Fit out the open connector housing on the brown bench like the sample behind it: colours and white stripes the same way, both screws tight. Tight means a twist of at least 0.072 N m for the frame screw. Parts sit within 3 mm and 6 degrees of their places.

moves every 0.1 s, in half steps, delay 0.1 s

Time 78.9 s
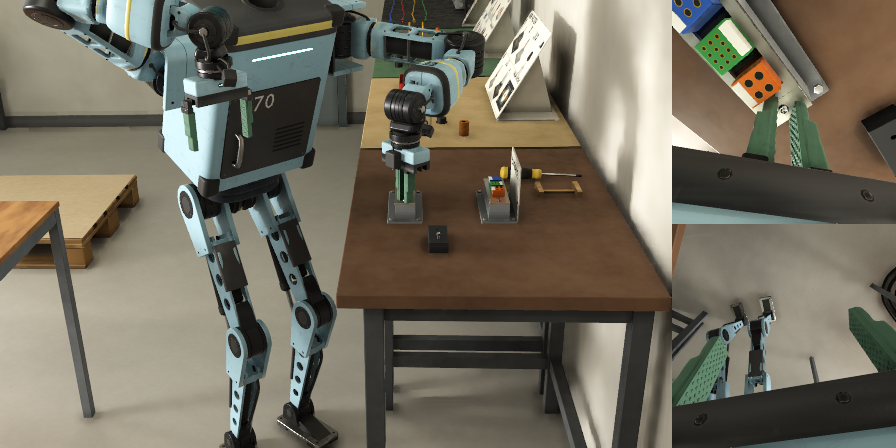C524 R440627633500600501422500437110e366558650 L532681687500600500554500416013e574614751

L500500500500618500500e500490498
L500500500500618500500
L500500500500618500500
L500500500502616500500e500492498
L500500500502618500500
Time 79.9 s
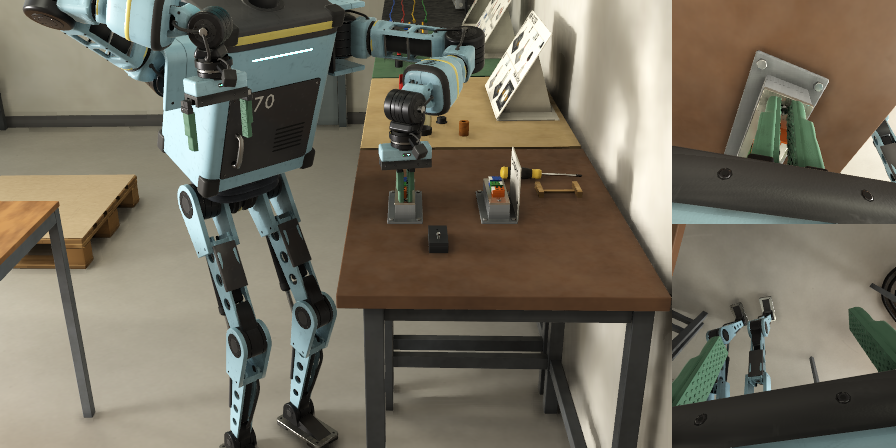C524 R440627633500600501422500437110e366558650 L532681687500600500400500504008e574611750

L502500502500616500500
L502502500500618500500e500494498
L502502500500618500500
L502502500500618500500
L502502500500618500500e498494498
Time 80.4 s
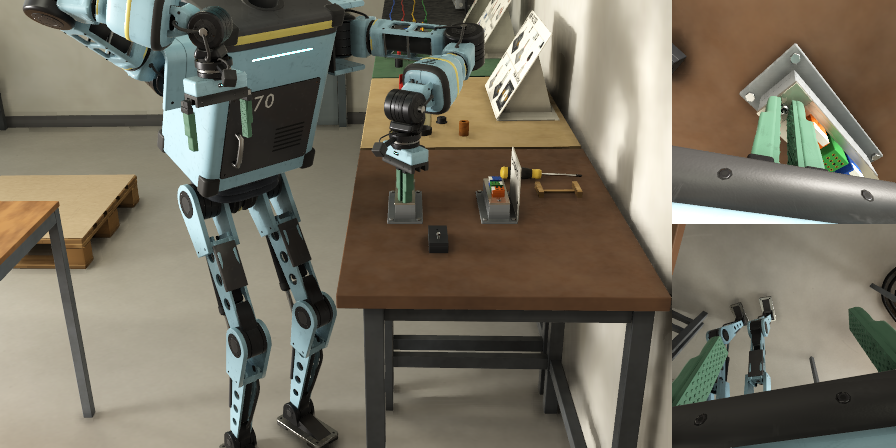C524 R440627633500600501422500437110e366558650 L532681687500600500458500591008e574609750

L502502500500618500500
L500502500500618500500
L500502500500620500500e500496498
L500502500500620500500
L500502502500618500500
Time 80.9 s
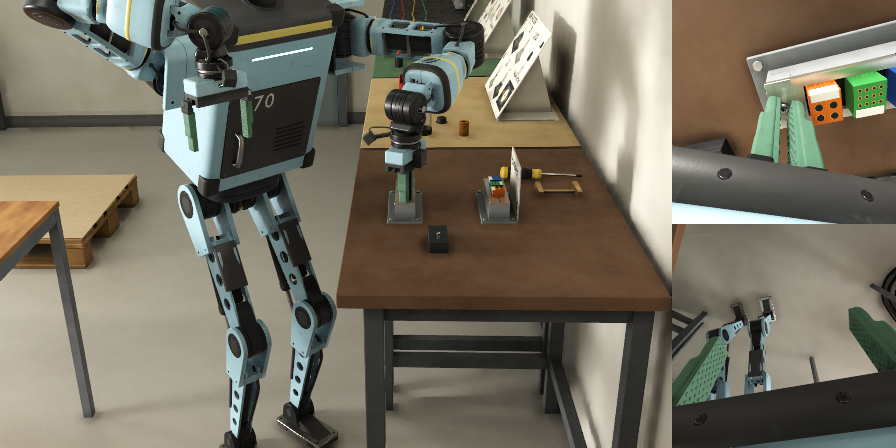C524 R440627633500600501422500437110e366558650 L533681686500600500562500579008e573608750

L500502502500618500500e498494498
L500502502502618500500
L502502502502618500500
L502502500500610500500e500496498
L502502500500570500500
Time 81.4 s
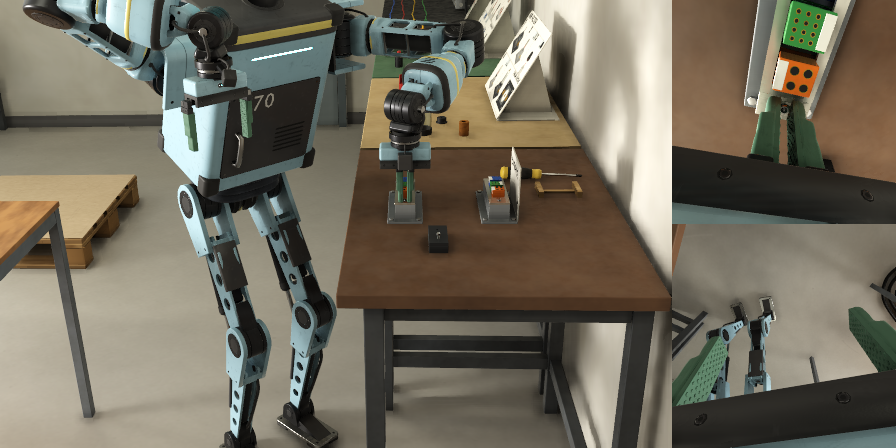C524 R440627633500600501422500437110e366558650 L532681687500600500598500482008e573607750

L502502500500526500500
hold
hold
L502502500500500500515
L502502500500500500505
hold
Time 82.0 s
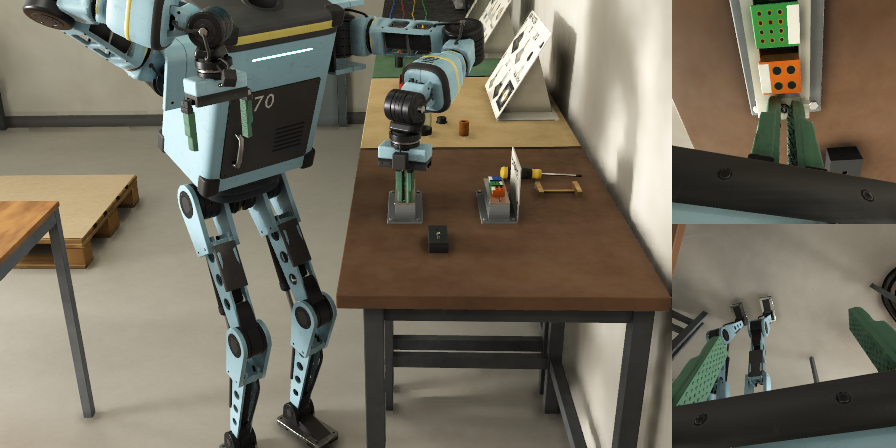C524 R440627633500600501422500437110e366558650 L532681687500600500592500461013e573606750

hold
L500502500500492500500
L500502500500452500500
L500502500500410500500
L500502500500390500500e500502500
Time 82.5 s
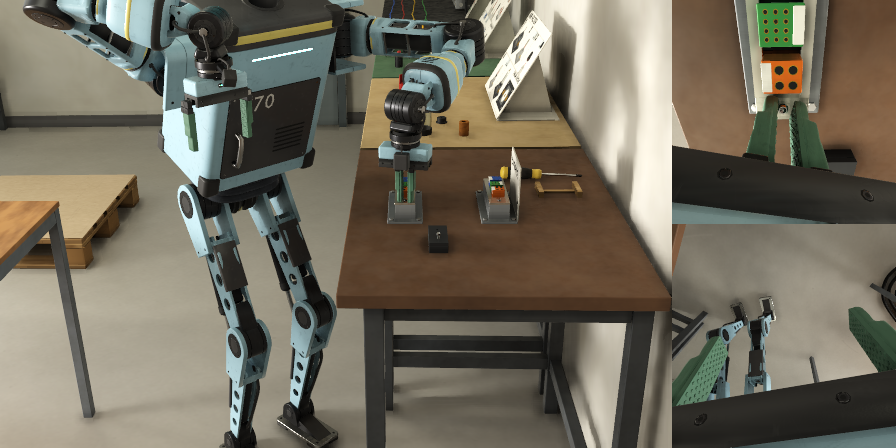C524 R440627633500600501422500437110e366558650 L532681687500600500597500475013e573607750

L500502500500386498500
L500502500500386500500
L500502500500386500500e500502500
L502502500500386500500
L500502498500388500500
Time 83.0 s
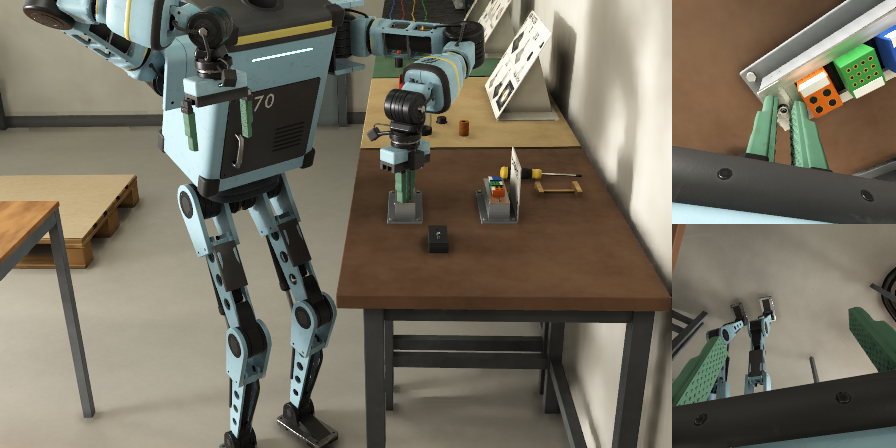C524 R440627633500600501422500437110e366558650 L532681687500600500570500571013e574608750

L500502500500388500500e500504500
L500502500500386500500
L500502500500386500500
L500502500500388500500e500502500
L500502500500388500500
